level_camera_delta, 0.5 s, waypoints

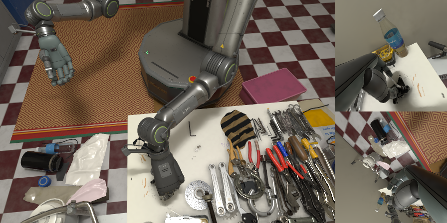R -413 573 493, 35 0 -94, 0 100 0, 18, tips 18 38 148, 25 74 149, 5 73 149, -15 75 145, -33 77 130. L -27 775 167, -2 100 3, -36 -3 93, 22, tips 15 -28 147, 18 -85 149, 8 -52 88, -12 -48 79, -25 -47 71. Camera 830, -1 85 52, 100 1 0

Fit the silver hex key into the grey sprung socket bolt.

R499502499501500500500i500500501m500501500r500500500l500501500 L507530504497488499505t523504502i500500500m500500500r500500499l500500500
